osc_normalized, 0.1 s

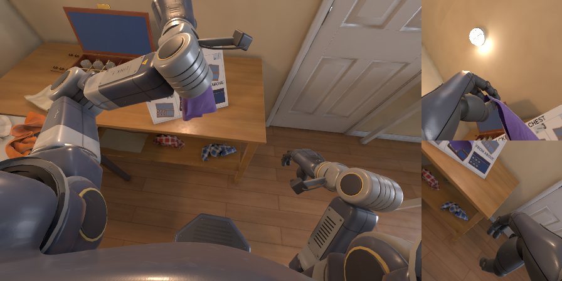R 327 -213 969, 0 0 -100, 97 26 0, 46, tips 14 16 124, 24 77 125, 7 77 125, -10 40 66, -21 39 60. L 531 145 1282, 74 20 -64, -58 -28 -76, 0, tips 16 -52 120, 26 -57 126, 4 -46 121, -10 -43 56, -22 -41 51. Base. Head 9 59. Camera 98 13 1477, 51 8 -85, 16 -99 0

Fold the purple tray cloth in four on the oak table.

[0.000, 0.000, 0.000, 0.000, 0.000, 0.000, 0.04, 0.000, 0.000, 0.000, 0.000, 0.000, 0.000, 0.000, 0.000, 0.000, 0.000, 0.000, 0.000, 0.000, 0.000, 0.000, 0.000, 0.000, 0.000, 0.000, 0.000, 0.000, 1.00, 0.000, 0.000, 0.000, 0.000, 0.000, 0.000, 0.000, 0.000, 0.000, 0.000, 0.000, 0.000, 0.000, 0.000, 0.000, -0.066, 0.066, 0.007, 0.000, 0.000]
